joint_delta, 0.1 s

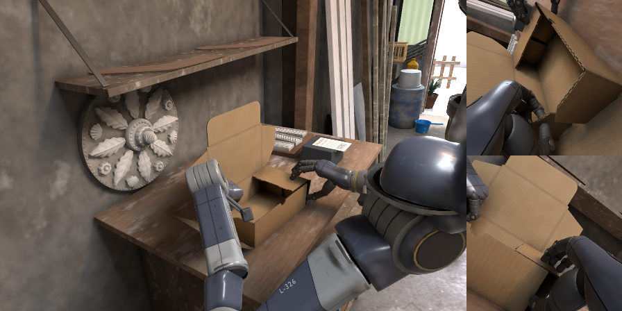R joints 86 41 -137 131 -50 -53 81, 430 -91 60, 72 19 -67, 67 6 74, 56, tips 14 17 124, 22 85 125, 4 90 125, -13 84 122, -28 80 109. L joints 50 59 -68 96 77 -69 -59, 530 134 48, 43 -1 -90, -9 99 -5, 0, tips 18 -36 106, 19 -53 108, 6 -45 63, -10 -43 56, -22 -42 51. Torso joints 503. Base. Camera -6 631 559, 63 -65 -42, -73 -68 -6

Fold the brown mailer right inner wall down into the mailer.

R493498515487529501487485t502506500i500493500m500494500r500498500l500500500 L498501500497501500499507t500507501i498490500m500501502r500501502l501500500 B500500500
